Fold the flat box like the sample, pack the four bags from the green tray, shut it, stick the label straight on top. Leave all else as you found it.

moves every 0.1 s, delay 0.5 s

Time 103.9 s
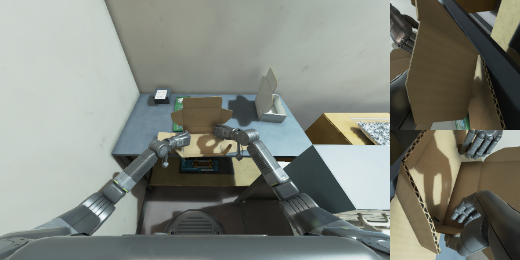C550 R533653371515574566402501521019t516534622i521566624m504570624r488570622l473572609e579622266 L478658369498558581400500498000t516461625i522448626m505449624r488449621l473448609e412622267 E500550

R496498500497501499500t500499500i500501500 L499500501497500500500
R496498500497501500500t500502499i500499500 L499499501497500499500
R496497501497502500500t500499500i500501500 L500499501496500499500
R495497502496502500500t501502499i500499500 L500498501495500500500
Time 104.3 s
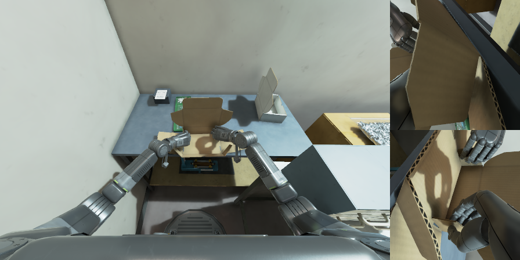C550 R531654370515574566402501521008t516542620i521561623m504567624r488568622l473569609e577623265 L477658369498559581400500498000t516461625i522448626m505449624r488449621l473448609e412622268 E500550

R493497504493502499500t501500500i500501500 L500497502493500500500
R490496508489504499500t501503499i500499500 L500494504488499499500
R488495513485505498500t500501500i500501500 L500492506484498499500
R487495515483505498500t500502500i500499500 L500491507482497500500
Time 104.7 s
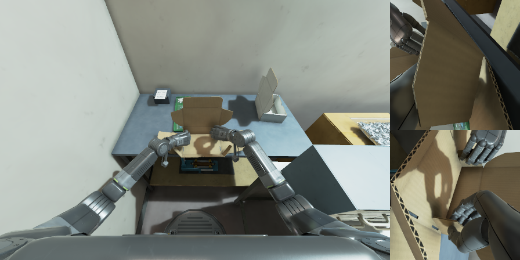C550 R529653369517576563403502523008t516541620i521561623m504567624r488568622l473569609e576623266 L478658369498561579400500498000t516461625i522448626m505449624r488449621l473448609e412622269 E500550

R488496515482505498500t500503499i500499500m500499500e481479540 L500492507482497500500
R490496515482505498500t501510497i500492499m500493499r500498500l500499500e485474540 L501493508482496501500
R492495514484504498500r500494500l500494500e485473537 L501494507483495501500
R494496508490502499500t500503500i500496500m500496500r500493500l500493500 L501496504488496501500
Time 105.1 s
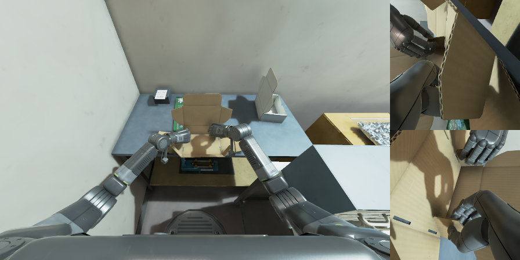C550 R526652372521584550404507527008t517542619i521561623m504567624r488568622l473569609e570620275 L478656371498572569400500497000t516461625i522448626m505449624r488449621l473448609e413619274 E500550

Rt500503500i500495499m500498501r500493500l500493500 L500498501
Rt500506498i500494498m500498500
R500499498500500500500t501508497
Rt501510497i500493498m500497500r500498500l500498500
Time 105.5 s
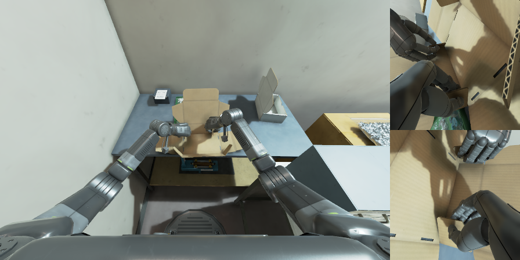C550 R522651378526593526406518530002t517544620i521559624m504562623r488566622l473568609e563610291 L478654373493587549400497492000t516461625i522448626m505449624r488449621l473448609e417614284 E500550

R501499499t501509497r500498500 L501500499500499500500
R504498497500498501500i499492498m500498500r500498500l500498500 L505500501500495503500m500508496
R508497494500496502500t501511495i499490496m500498499 L509501502500491505500
R512496494500495503500t501512495i499489496m500498499 L511502503500488507500
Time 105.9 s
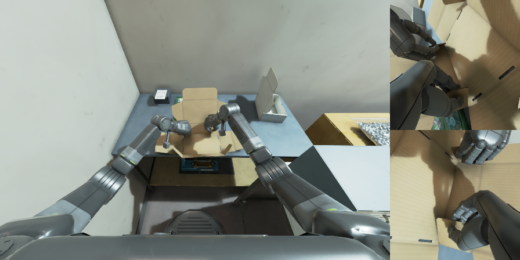C550 R521651378527594522407519530001t516543621i521558624m504559623r488559622l473561609e562609293 L478653373492589544401496490000t517461625i522448626m505449624r488449621l473448609e418613286 E500550

R514496494500495503500t501513494 L512502503500487507500
R515497495500493504500t502514494i500489496m500497499r500498500l500498500 L513503505500487507500
R515497496500492504500t502512495i500490497 L513504506500488507500t506474488i497519491r501500500
R511498498t501508497i500493498m500498500r500497499 L509503504500493504500
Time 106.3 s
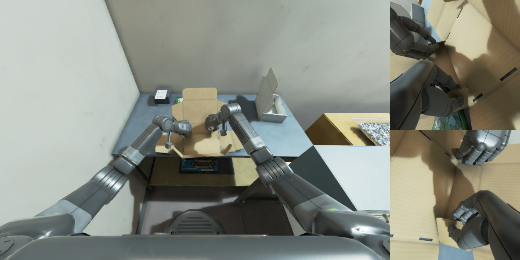C550 R523650377525594523406518528000t516544621i521558625m504557623r488557622l473559609e564609292 L480654374486589544402492484000t517460625i522448626m505449624r488450621l473448609e421613287 E500550

Rt501509496i499493498
R500499499500500500500
Rt502512495i499492497
Rt502514494i500491497m501497499
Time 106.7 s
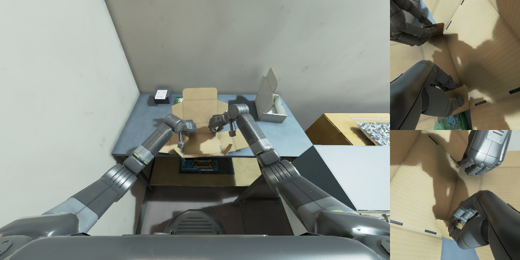C550 R528649375517595525403513519000t516544621i521557624m504557623r488556622l473557610e569609290 L483655376469587539408482466000t517461625i522447626m505450624r488450620l473448609e430613289 E500550

Rt502508497i500494498m501499500r500498499 Lt505480492i498514494m500505497r499500500
R501499500498499500500t501506498i500495499 L496500499498503497500t502493498i499505498m500502499r499500500
R501498502496499501500t501504499i499497499r500499500 L493498498497507495500t500501500i500499500m500499500r500499500l500499500
R501498503496499501500t500502499i500499499m500500499 L490497498496509494500i500499500m500499500r501498500l500498500
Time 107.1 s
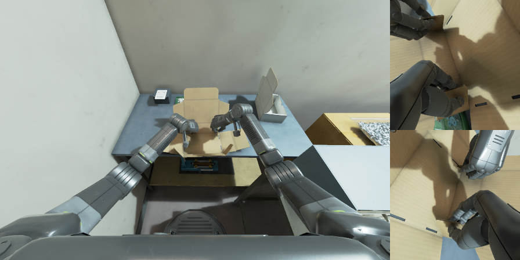C550 R529649375516595525402512517000t516543621i521557625m504557624r487556622l473557609e570609290 L484655376467586539409481464000t517460624i522447626m504450624r489450621l473448609e432613290 E500550

R501498503496499500500t500501500i500501500m499500500r501500500 L489497498496509494500i500501500m500501500r501500500l500499500
R501498502496499500500t500500499m500501500r500501500l500501500 L489495497496509494500t500500499i500500499m500500499r500499500l500499500
R501495501496499500500 L490492496496508494500t500502500i500498500m500498500r500498500l500498500
R501485501496499501500t500500499i500501500m500501500r500501500l500502500 L492481495496508494500t500508500i500489500m500491500r500488501l500490500
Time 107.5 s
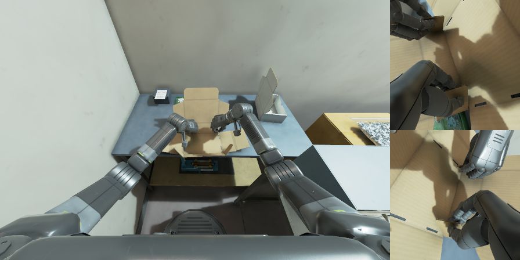C550 R529649376515596523402512516000t516542622i521557625m505557624r487556622l473557609e569608292 L483654376471588538407483469000t517461625i522446626m504448624r488450621l473448609e429612290 E500550

R500474499496500501500t500498500i500503500m500503500r500502500l500503500 L493468493497506495500t499503500i500495500m500495501r499495501l500494500
R500468494498502500500t500489501i500509500m500509500r500508499l499512500 L495461488498503496500t499506499i499493499m500492501r499492501l500493500
R500470490500503500500t499482502i500510500m500510500r500516500l500510500 L495464485498500496500t499508500i499491500m500489501r499491500l500491500
R500480492i500508500m500508501r500511500l501508500 L497477489t499509500i500490500r500489500l500490500
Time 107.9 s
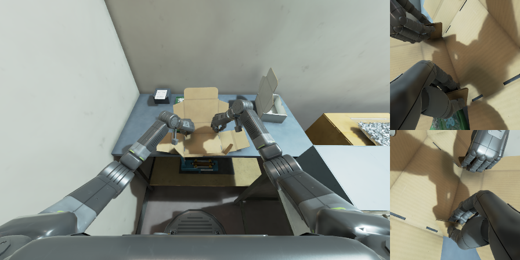C550 R530648376515597517402512514002t516541622i521558625m504558624r487557622l473557609e568605294 L480653374483592535402489482003t517464625i522446626m504447624r489448621l473446609e424611290 E500550

R501492496500501500500t500492502r500505500l500506500 Lt499505500i500494500m500493500r500492500l499491500
Rt500498501m500502501 L500499500500499500500
R500500500
L500499499l500499500
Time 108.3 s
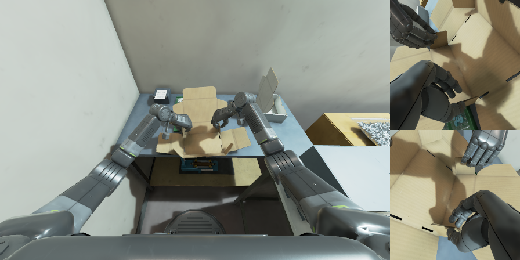C550 R530637374514598514402512515019t515532623i521566625m504566624r487566622l473567610e570603296 L478639370491594533401496487020t516471624i521436626m504437625r488437622l473436609e418609290 E500550

Ri500501500
hold
hold
R500499498
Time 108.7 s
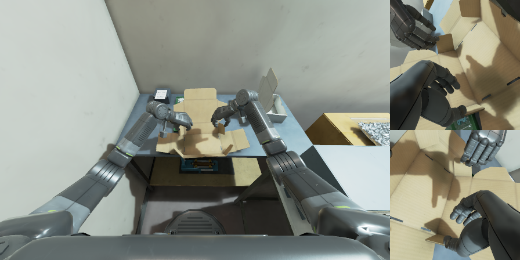C550 R531635374514598513402512516031t515524624i521569625m504570625r487571622l473573610e570603296 L477638369492594532401496486031t515476624i521430626m504430625r488429622l472428609e417609290 E500550

R500498498
R500498498
hold
hold
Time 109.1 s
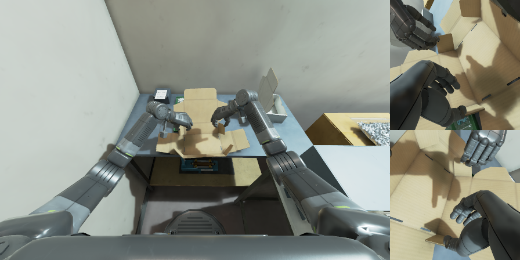C550 R530635374514598514402512516031t515524624i521570625m504570625r487571622l473573610e570603296 L477638369492594532401496486032t515476624i521430626m504430625r488429622l472427609e417609290 E500550

hold
Re495503500
Re487506499
Re481508498
Re479508498
Re480506499
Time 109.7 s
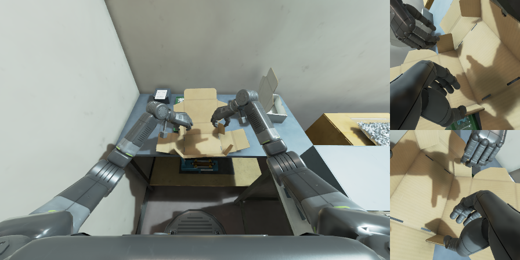C550 R530635373514598514402512516031t515524624i521570625m504570625r487571622l473573610e570603296 L477638369492594532401496486032t515476624i521430626m504430625r488429622l472427609e417609290 E500550

hold
hold
hold
R504498487504506501500t500499500i500501500m500501500r500501500l500501500e512513484 L499497487502494499500t500501500i500499500m500499500r500499500l500499500
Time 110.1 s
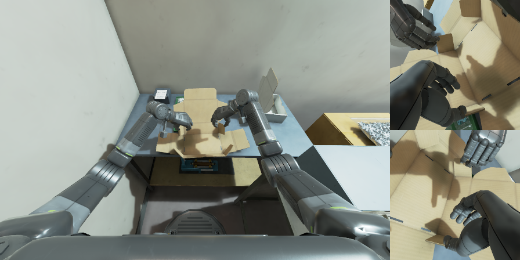C550 R530635373514598514402512516031t515524624i521570625m504570625r487571622l473573610e564606295 L477637369492594532401496486032t515476624i521430626m504430625r488429622l472427609e417609290 E500550

R507497474508511502500t500498500m500502500r500502500l500502500e521526467 L498495476504487498500t500502500i500498500m500498500r500498500l500498500
R508497465510514502500 L498493469505484498500
R507496465510514502500t500498500i500502500m500502500l500502500 L499493468505484498500t500502500i500498500m500498500r500498500l500498500
R507498467509513502500r500501500 L498495470505483499500
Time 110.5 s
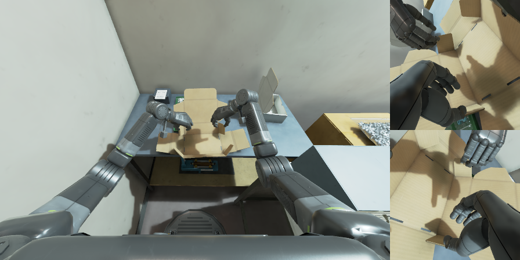C550 R530635373514598513402512516031t515524624i521570625m504570625r487571622l473573610e561607295 L477637369492594532401496486032t515476624i521430626m504430625r488429622l472427609e417609290 E500550

R507500470509513502500 L497497472505483498500
R507502472509514502500t500499500 L498499474505484498500
R506503472509514502500 L498501474505484498500
R505505473509513502500 L498504474505484498500
